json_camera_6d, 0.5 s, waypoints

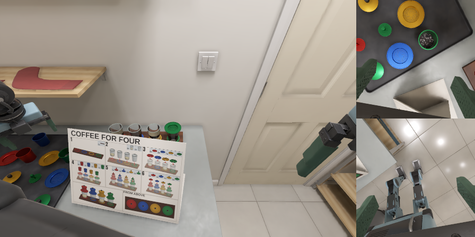R 255 93 211, 0 77 64, 92 25 -30, 110. L -495 61 500, -22 61 76, 68 -47 57, 104. Base. Head 15 40. Camera 619, 0 -77 -64
{"right": {"position": [0.255, 0.093, 0.211], "rotation": [0.393, -0.592, 0.704, 0.919, 0.252, -0.302], "gripper": 0.110}, "left": {"position": [-0.495, 0.061, 0.500], "rotation": [-0.702, -0.643, 0.305, 0.676, -0.469, 0.568], "gripper": 0.104}, "base": [0.000, 0.000, 0.000], "head": [0.262, 0.699]}

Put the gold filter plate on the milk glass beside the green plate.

{"right": {"position": [0.255, 0.092, 0.210], "rotation": [0.393, -0.593, 0.703, 0.920, 0.252, -0.302], "gripper": 0.110}, "left": {"position": [-0.600, 0.146, 0.631], "rotation": [-0.698, -0.640, 0.321, 0.685, -0.466, 0.560], "gripper": 0.104}, "base": [0.000, 0.000, 0.000], "head": [0.259, 0.698]}
